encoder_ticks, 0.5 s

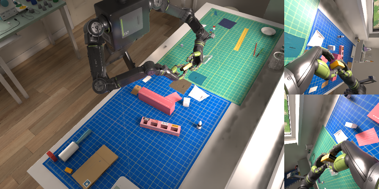R joints 37 25 -52 110 -130 48 -51, 454 95 191, 0 100 0, 65 0 -76, 16, tips 15 30 124, 24 61 126, 6 62 125, -10 42 56, -22 41 51. L joints 16 55 -23 111 98 -46 85, 453 147 191, 1 -100 0, -67 0 74, 36, tips 15 -22 124, 24 -72 125, 6 -73 125, -10 -40 66, -22 -39 60. Torso joints 404. Base. Camera 1050 -655 1102, -51 37 -77, 63 77 -5
2464,2328,1456,3304,572,2594,1466,16,15,30,124,24,61,126,6,62,125,-10,42,56,-22,41,51,2231,2677,1781,3314,3163,1526,3020,36,15,-22,124,24,-72,125,6,-73,125,-10,-40,66,-22,-39,60,404,0,0,2048

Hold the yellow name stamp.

2464,2328,1456,3304,572,2594,1467,1,17,47,119,22,51,123,6,55,122,-10,42,56,-21,41,51,2248,2660,1756,3328,3119,1535,3062,21,15,-28,124,24,-63,125,6,-64,125,-10,-40,66,-21,-39,59,404,0,0,2048
